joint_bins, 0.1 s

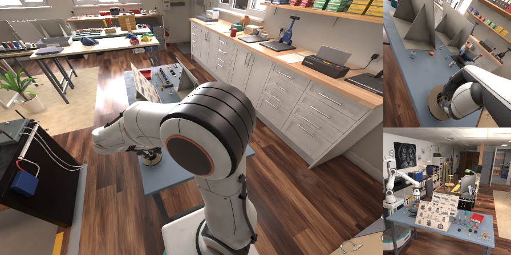R joints -37 9 121 -63 73 100, 499 156 65, 1 0 -100, 51 -86 0, 10, tips 20 51 176, 33 82 178, 9 83 177, -14 60 80, -31 59 72. Torso joints 460. Base. Head -22 45. Camera 17 127 689, 66 -27 -71, -37 -93 0

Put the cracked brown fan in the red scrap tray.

128 123 125 128 136 119 0 128 128 128 128 128 128 128 128 128 128 128 128 128 128 128 128 128 128 128 128 128
